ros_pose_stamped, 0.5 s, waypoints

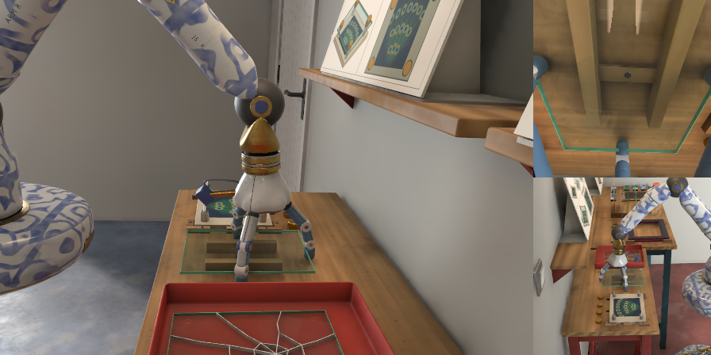R 538 -73 11, 8 0 -100, 45 89 4, 142, tips 0 -88 141, 73 57 138, -65 38 146. Base. Camera 462 -717 342, 11 95 -29, 99 -10 6
pose: {position: {x: 0.5377, y: -0.0735, z: 0.0108}, orientation: {x: 0.232, y: 0.972, z: 0.011, w: 0.038}}
gripper: {position: 0.1421}
thumb: {thumb_x: 0.0000, thumb_y: -0.0884, thumb_z: 0.1414}
index: {index_x: 0.0728, index_y: 0.0568, index_z: 0.1382}
middle: {middle_x: -0.0653, middle_y: 0.0381, middle_z: 0.1457}
base: {forward: 0.0000, left: 0.0000, turn_left: 0.000}

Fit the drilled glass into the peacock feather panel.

pose: {position: {x: 0.5391, y: -0.0717, z: 0.0135}, orientation: {x: 0.235, y: 0.971, z: 0.011, w: 0.032}}
gripper: {position: 0.1397}
thumb: {thumb_x: 0.0000, thumb_y: -0.0544, thumb_z: 0.1494}
index: {index_x: 0.0460, index_y: 0.0238, index_z: 0.1495}
middle: {middle_x: -0.0547, middle_y: 0.0317, middle_z: 0.1481}
